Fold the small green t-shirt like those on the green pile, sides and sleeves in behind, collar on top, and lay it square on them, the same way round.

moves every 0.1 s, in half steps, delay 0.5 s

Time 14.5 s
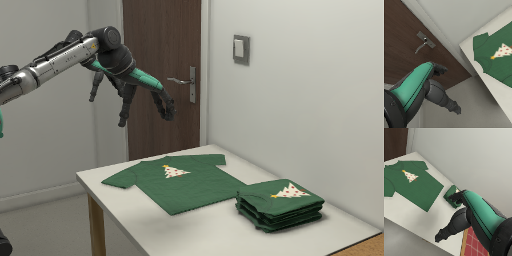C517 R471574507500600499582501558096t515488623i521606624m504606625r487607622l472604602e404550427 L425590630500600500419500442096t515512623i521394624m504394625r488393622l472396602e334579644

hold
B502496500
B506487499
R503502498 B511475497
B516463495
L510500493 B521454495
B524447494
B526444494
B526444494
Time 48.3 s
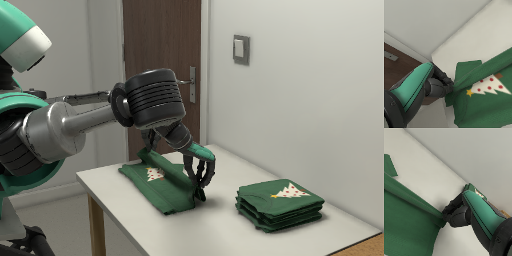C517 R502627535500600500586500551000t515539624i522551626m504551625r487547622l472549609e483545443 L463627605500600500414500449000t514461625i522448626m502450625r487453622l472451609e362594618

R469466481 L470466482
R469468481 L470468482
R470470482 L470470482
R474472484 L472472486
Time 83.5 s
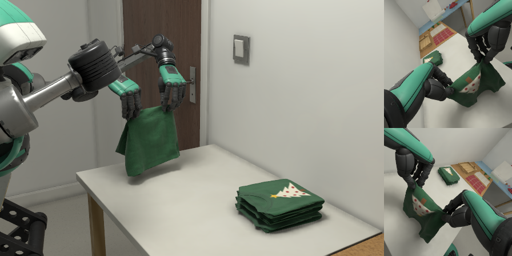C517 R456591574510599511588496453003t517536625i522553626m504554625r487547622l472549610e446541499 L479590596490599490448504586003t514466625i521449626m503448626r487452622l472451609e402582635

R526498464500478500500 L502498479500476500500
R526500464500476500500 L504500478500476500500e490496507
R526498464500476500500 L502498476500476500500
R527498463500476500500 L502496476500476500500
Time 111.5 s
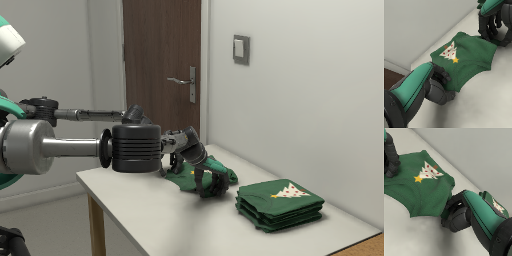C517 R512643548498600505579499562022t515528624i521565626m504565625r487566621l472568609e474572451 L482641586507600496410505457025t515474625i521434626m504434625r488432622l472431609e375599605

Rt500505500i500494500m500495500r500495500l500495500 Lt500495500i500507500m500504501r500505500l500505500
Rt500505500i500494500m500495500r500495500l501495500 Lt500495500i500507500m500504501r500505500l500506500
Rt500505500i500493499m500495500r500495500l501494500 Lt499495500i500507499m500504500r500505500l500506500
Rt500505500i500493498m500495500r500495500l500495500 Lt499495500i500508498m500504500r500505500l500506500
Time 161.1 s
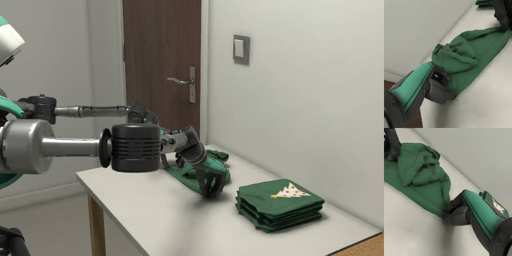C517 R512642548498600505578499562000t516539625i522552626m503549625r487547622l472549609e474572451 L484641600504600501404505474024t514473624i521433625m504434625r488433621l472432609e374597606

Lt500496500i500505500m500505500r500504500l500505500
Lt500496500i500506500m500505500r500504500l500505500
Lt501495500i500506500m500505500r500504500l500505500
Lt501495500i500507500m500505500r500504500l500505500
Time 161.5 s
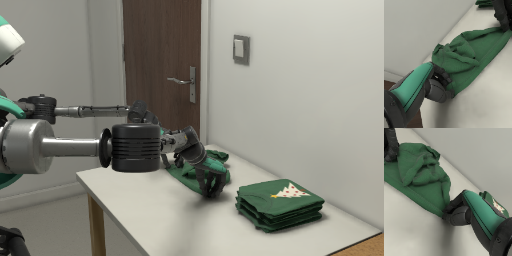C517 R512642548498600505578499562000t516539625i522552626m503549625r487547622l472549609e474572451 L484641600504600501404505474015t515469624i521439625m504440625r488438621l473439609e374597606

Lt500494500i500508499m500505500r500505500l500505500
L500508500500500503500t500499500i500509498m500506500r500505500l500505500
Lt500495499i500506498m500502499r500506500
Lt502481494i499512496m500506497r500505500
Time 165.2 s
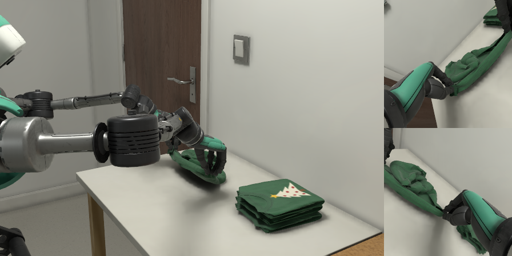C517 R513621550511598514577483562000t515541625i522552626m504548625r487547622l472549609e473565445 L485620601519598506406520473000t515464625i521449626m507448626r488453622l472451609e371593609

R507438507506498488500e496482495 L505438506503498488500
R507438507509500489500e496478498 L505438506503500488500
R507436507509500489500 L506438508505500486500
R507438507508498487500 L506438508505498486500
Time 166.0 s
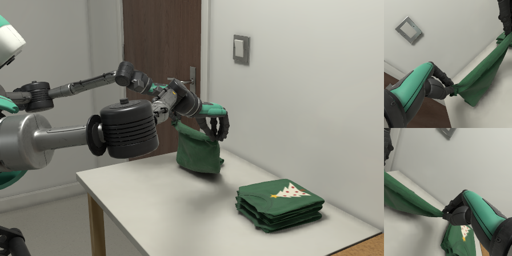C517 R517595553527593525572463559000t515541625i522552626m504548625r487547622l472549609e472558442 L487594604536592513412538473000t515463625i521449626m507448627r488453622l472451609e370586611

R510440510508498487500 L509440509503498488500
R511440509507498490500 L507442510503498488500
R511444509507500490500 L508444511505498489500
R511444512507500490500 L510444510505500489500e507478500
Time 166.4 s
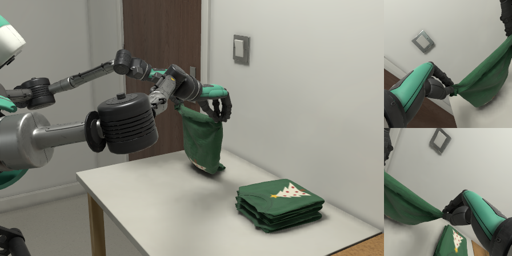C517 R519583555534590529568455558000t515541625i522552626m504548625r487547622l472549609e471556442 L489583606543589515415545472000t515463625i521449626m507448627r488453622l472451609e371583611

R511446512507500490500 L510448510505500489500
R510450510507500490500 L508450511505498489500
R509452509506500491500e495482506 L509450509503498490500
R509456509506500491500 L509454509503498490500
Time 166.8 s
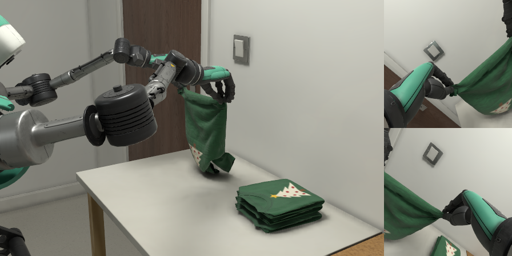C517 R522570557541585534564447556000t515541625i522552626m504549625r487547622l472549609e471552443 L491570608550585518420553473000t515463625i521449626m507448627r488453622l472451609e373580611

R510456510506500491500 L509458509503500490500
R510462510504498492500 L507462510501500492500
R510464507504498492500 L507464510501498492500
R507468507504500495500 L507468507503498493500
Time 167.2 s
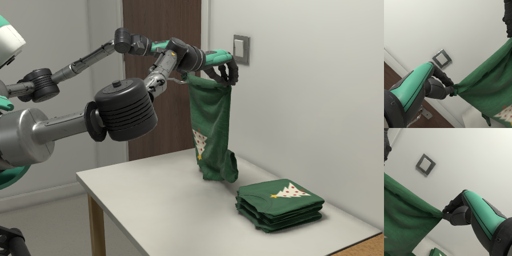C517 R525560560546580538560440553000t515541625i522552626m504549625r487547622l472549609e470550445 L494559611556580521424560474000t515463625i521449626m507448627r488453622l472451609e375575610

R505470506504500495500 L506472505503500493500
R502480503 L502482503
hold
hold
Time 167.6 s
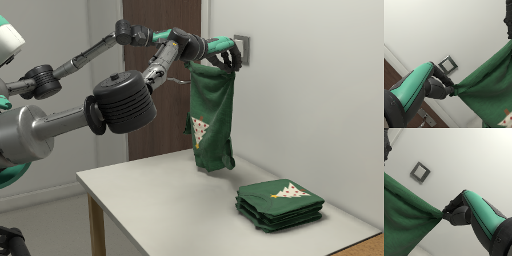C517 R527551562551576541556435551000t515541625i522552626m504549625r487547622l472549609e470548448 L496550613561576522428565474000t515463625i521449626m507448627r488453622l472451609e377573609

hold
hold
R500500500
R498500501 L497498500
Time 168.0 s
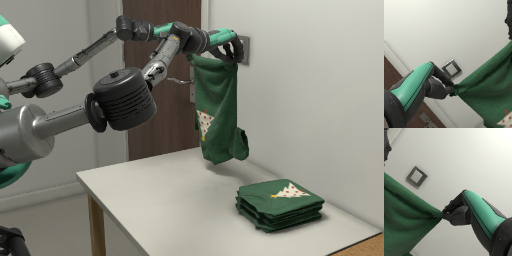C517 R528547563552574542554433550000t515541625i522552626m504549625r487547622l472549609e470547449 L497546614563574523430567475000t515463625i521449626m507447627r488453622l472451609e378572609

hold
hold
hold
hold
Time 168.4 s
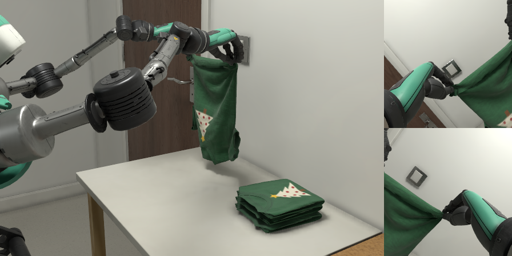C517 R528547563552574542554433550000t515541625i522552626m504549625r487547622l472549609e470547449 L497546614563574523430567475000t515463625i521449626m507447627r488453622l472451609e378572609

hold
hold
hold
R500498500
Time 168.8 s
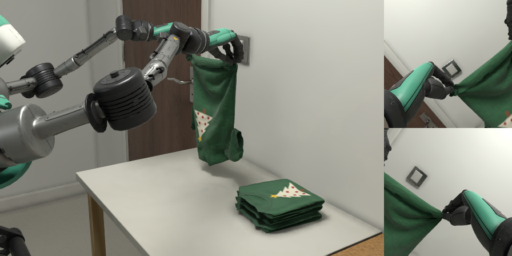C517 R528547563552574542554433550000t515541625i522552626m504549625r487547622l472549609e470547449 L497546614563574523430567475000t515463625i521449626m507447627r488453622l472451609e378572609

hold
hold
hold
hold
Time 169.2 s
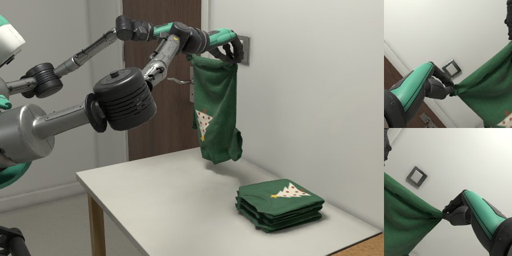C517 R528547563552574542554433550000t515541625i522552626m504549625r487547622l472549609e470547449 L497546614563574523430567475000t515463625i521449626m507447627r488453622l472451609e378572609

hold
hold
hold
hold
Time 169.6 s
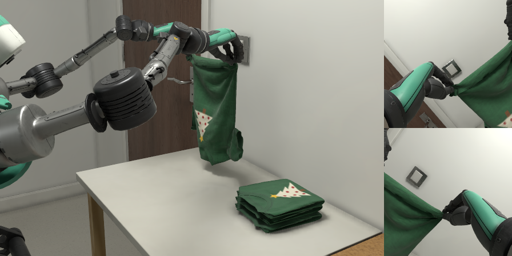C517 R528547563552574542554433550000t515541625i522552626m504549625r487547622l472549609e470547449 L497546614563574523430567475000t515463625i521449626m507447627r488453622l472451609e378572609

hold
hold
hold
hold
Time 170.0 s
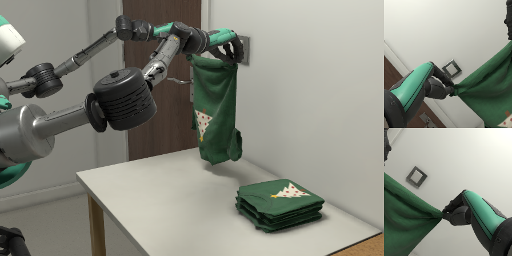C517 R528547563552574542554433550000t515541625i522552626m504549625r487547622l472549609e470547449 L497546614563574523430567475000t515463625i521449626m507447627r488453622l472451609e378572609

hold
hold
hold
R516500508502500499500 L514500509502500499500
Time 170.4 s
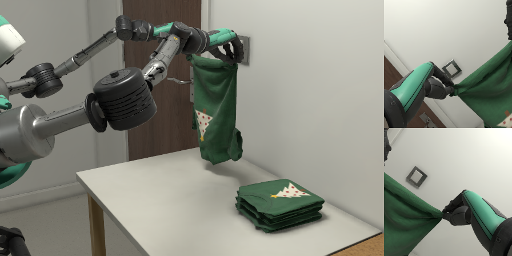C517 R528547563552574542554433550000t515541625i522552626m504549625r487547622l472549609e470547449 L497546614563574523430567475000t515463625i521449626m507447627r488453622l472451609e378572609

R532502517503500498500 L530502520502500496500
R538504519505500496500 L535504524502500496500
R537506517504500495500 L532506524502500496500
R531504515e498500521 L528504522501500494500
R525504514502500496500 L525504517e517496490
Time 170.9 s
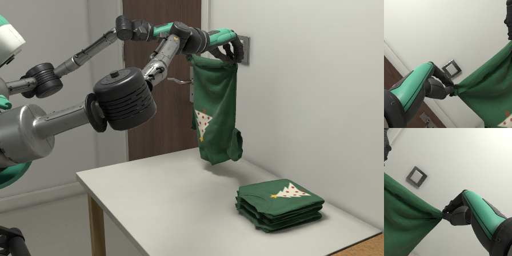C517 R529547564553574543554432550000t515541625i522552626m504549625r487547622l472549609e470547450 L498546614563574523430567475000t515463625i521449626m507447627r488453622l472451609e379572608

R524504512 L522506516e511492492
R523504511 L519504513
R519510509 L515510511502500499500
R516510508 L514510509
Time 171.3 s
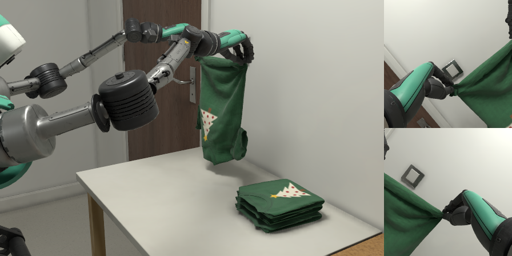C517 R538548568554571544552430549000t515541625i522552626m504549625r487547622l472549609e470549456 L506548620565572524433570475000t515463625i521449626m507447627r488453622l472451609e383572606

R513514508 L513514511
R512514506 L511516509
R509516506 L507518507
R505516504 L505518504
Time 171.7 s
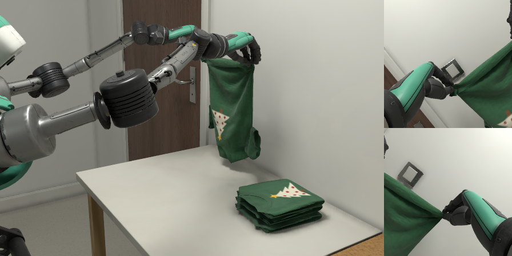C517 R542550570555571545551429548000t515541625i522552626m504549625r487547622l472549609e470549460 L509549623566571524433570476000t515463625i521449626m507447627r488453622l472451609e386571604

R502516499 L500516500
R496516495 L495514496
R491518494500500503500 L489514495498498501500
R487516492498500504500 L487516492500500503500
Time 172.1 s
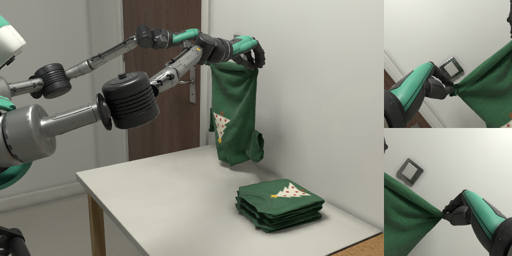C517 R544553572555571545551429548000t515541625i522552626m504549625r487547622l472549609e470551462 L512553625566571524433570476000t515463625i521449626m507447627r488453622l472451609e387572603

R486516491 L484516492498500504500
R485516489497500502500 L483516490498500504500
R482516488495500504500 L482514488498500504500
R479514488496500505500 L481514487499500506500
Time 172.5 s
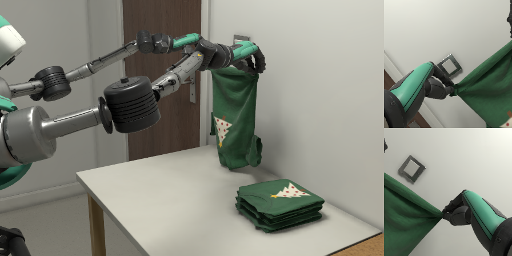C517 R544557572555571545552430548000t515541625i522552626m504549625r487547622l472549609e471553461 L511556624566571524433570475000t515463625i521449626m507447627r488453622l472451609e386574604

R477514485496500505500 L477514485499500506500
R474514482496500505500e500492476 L474514484497500507500
R472514481495500504500 L470514482497500507500
R470516482496500505500 L469516481497500507500
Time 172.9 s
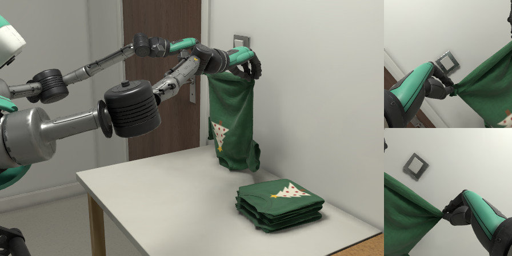C517 R540561569553573543554432550000t515541625i522552626m504549625r487547622l472549609e472554458 L507560622563574523431567474000t515463625i521449626m507447627r488453622l472451609e383577606

R467524482495500506500 L469524481497500507500
R468528479493500507500 L468528479496500508500e472506513
R466534477493500507500 L465532479497500510500
R464536477493500507500 L464534477497502510500
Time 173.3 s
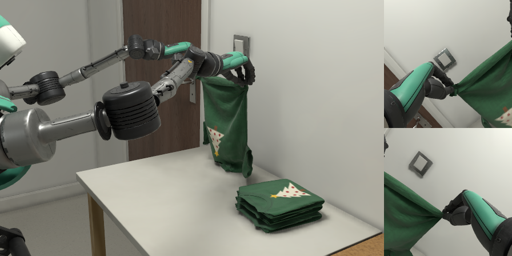C517 R534565566550576541556435552000t515541625i522552626m504549625r487547622l472549609e472553452 L502564618560577523428564473000t515463625i521449626m507447627r488453622l472451609e379579608

R464540477493500507500 L462538478495502511500
R465538479493500507500 L463538480497500510500
R466538480493502507500 L465536479497500510500
R468536479493502507500 L468536479497500510500
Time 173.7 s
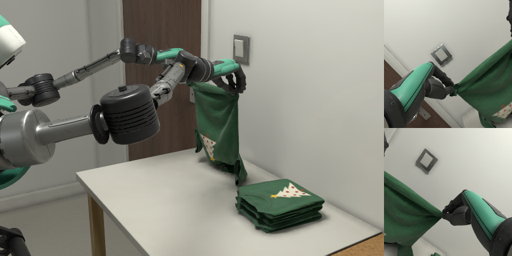C517 R528570562547580538559440554000t515541625i522552626m504549625r487547622l472549609e472554447 L495570614556580521425560472000t515463625i521449626m507448627r488453622l472451609e373581611

R468536479493500507500 L468534479497500510500
R469536481495500506500e497500482 L468536479497500510500
R469536481495500506500 L469534481496500508500
R469534481493500507500 L469536481496500508500
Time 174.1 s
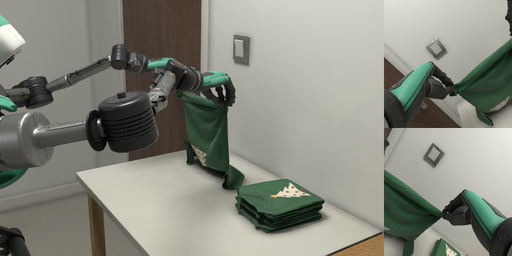C517 R520579557543584534562446556000t515541625i522552626m504549625r487547622l472549609e472557442 L487578609550584519421554471000t515463625i521449626m507448627r488453622l472451609e367584613

R470536482493500507500 L469536481497500510500
R472536481495500506500 L472536481497500510500
R472536481495500506500 L472534481497500507500
R473534483495500506500 L473532483497500507500e479502505
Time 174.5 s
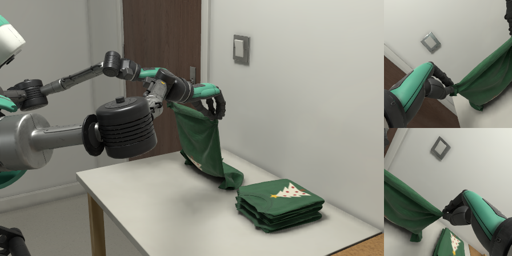C517 R513587552539587530565451558000t515541625i522552626m504549625r487547622l472549609e471557438 L480586605545588517418548470000t515463625i521449626m507448627r488453622l472451609e363586614

R483520490 L483518490
R495506496 L493506497
hold
hold
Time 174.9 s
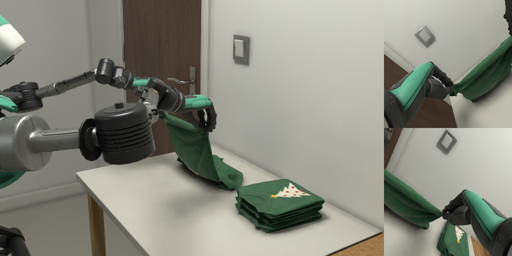C517 R506596548534590526567457560000t515541625i522552626m504549625r487547622l472549609e471560435 L473595600540591515415542469000t515463625i521449626m507448627r488453622l472451609e358589615

hold
hold
hold
hold
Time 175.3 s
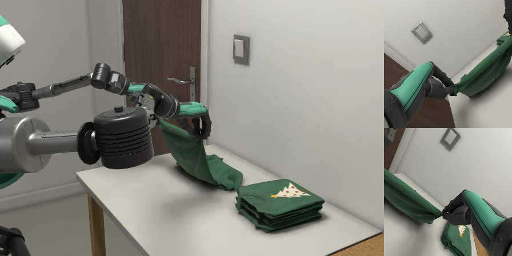C517 R504598547533591525568458561000t515541625i522552626m504549625r487547622l472549609e471561434 L472597599538591514414541468000t515463625i521449626m507448627r488453622l472451609e356588615

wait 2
R498502497498500501500 L499500498500500503500
R487514492497500502500 L487514492498500504500
R478526486495500504500 L477528485499500506500i497522489m498513493
R473534483495500506500 L470534482497500507500
R470534482495500506500e497500490 L470534482496500508500t505462480
R472536481495500506500 L472534481497500510500t505462481i497523489
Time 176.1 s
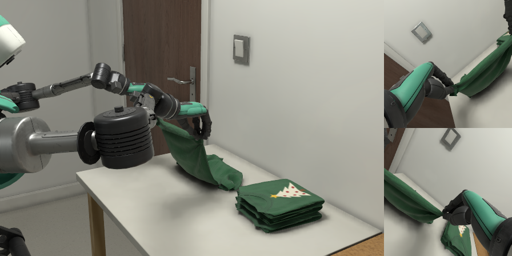C517 R504598547533591525568459561000t515541625i522552626m504549625r487547622l472549609e471561434 L472597599538592514414540468000t515463625i521449626m507448627r488453622l472451609e357588615

R472534481495502506500 L472534481499500508500
R472538481493502507500 L472534481497500507500
R473536483495500506500 L470536482496502508500i497525488
R473536483495500506500 L470536482497500510500m503509496
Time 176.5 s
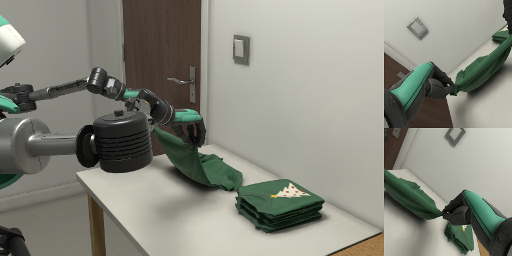C517 R499605544529593522569464562000t515541625i522552626m504549625r487547622l472549609e470562432 L466604596534593512412536467000t515462625i522448626m502453624r488453621l472451609e353590615

R470536482493500507500 L472536481497500510500
R470538482493500507500 L472538481497500510500
R470540482493500507500 L470538482495500511500m498510494
R472538481493500507500 L470538482495500511500
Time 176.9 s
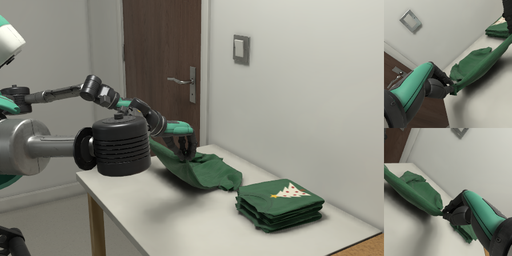C517 R493613539525595518571469563000t515542625i522552626m504549625r487547622l472549609e470564430 L460612592528595510410530467000t515461625i521447626m502453624r488453621l472451609e349592615

R472538481493500507500e500504497 L472536481497500510500e488500501
R473536483493500507500 L473536483497500510500
R474532484493500507500 L473532483497500510500
R474530484495500506500i497477489 L474530484497500507500
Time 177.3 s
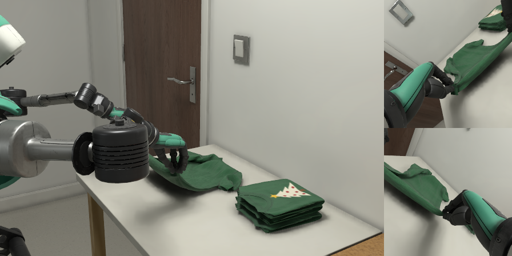C517 R486621535520597513573476564000t515542625i522552626m504549625r487547622l472549609e470566429 L453620588521597508409523466000t517461625i522447626m507451626r488453621l472451609e346593615

R475530483495500506500 L477528485497500507500
R477528485 L477528485497500507500
R478526486495500504500 L477526485497500507500
R478522486495500504500 L478522486499502506500
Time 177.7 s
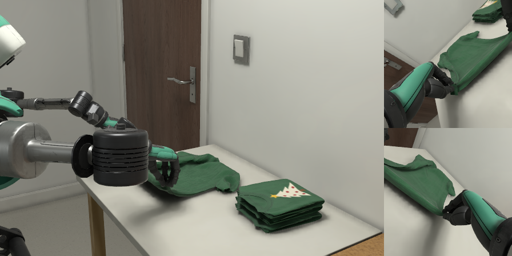C517 R480629532515599509574483565000t515542625i522552626m504549625r487547622l472549609e470568428 L447628584514599506407516466000t516461625i522447626m506452626r488453621l472451609e343594615

R479520488496500505500 L479520488499502506500
R482518488496502505500 L482518488498500504500
R482516488496500505500 L482516488496500505500
R483514490495500504500e501498502 L483514490
